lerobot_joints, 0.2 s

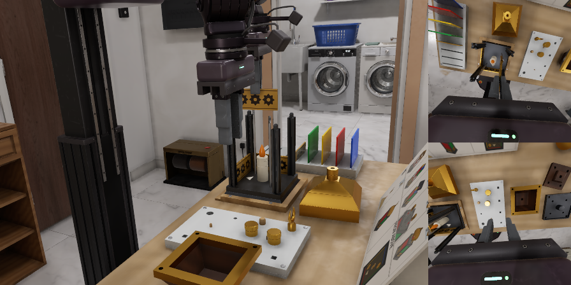R joints 88 48 -112 91 -67 -2 -46, 492 -266 206, 0 0 -100, 0 -100 0, 28. L joints 92 8 -111 91 -69 2 -1, 434 -13 237, 0 1 -100, 10 -99 -1, 3. Torso joints 945. Base. Camera 758 -798 376, -47 83 -29, 88 47 -6
{"right_j1.pos": 87.9, "right_j2.pos": 47.7, "right_j3.pos": -111.5, "right_j4.pos": 91.3, "right_j5.pos": -66.7, "right_j6.pos": -2.2, "right_j7.pos": -46.5, "right_grip.pos": 25, "left_j1.pos": 92.0, "left_j2.pos": 7.9, "left_j3.pos": -111.1, "left_j4.pos": 90.7, "left_j5.pos": -69.4, "left_j6.pos": 1.6, "left_j7.pos": -1.4, "left_grip.pos": 3, "t1.pos": 945.3, "forward.pos": 0.0, "left.pos": 0.0, "turn_left.pos": 0.0}

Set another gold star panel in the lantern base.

{"right_j1.pos": 87.9, "right_j2.pos": 47.6, "right_j3.pos": -111.5, "right_j4.pos": 91.3, "right_j5.pos": -66.8, "right_j6.pos": -2.2, "right_j7.pos": -46.3, "right_grip.pos": 25, "left_j1.pos": 91.4, "left_j2.pos": 4.2, "left_j3.pos": -112.4, "left_j4.pos": 87.6, "left_j5.pos": -67.5, "left_j6.pos": 1.8, "left_j7.pos": -5.5, "left_grip.pos": 0, "t1.pos": 945.5, "forward.pos": -0.1, "left.pos": 0.0, "turn_left.pos": 0.0}
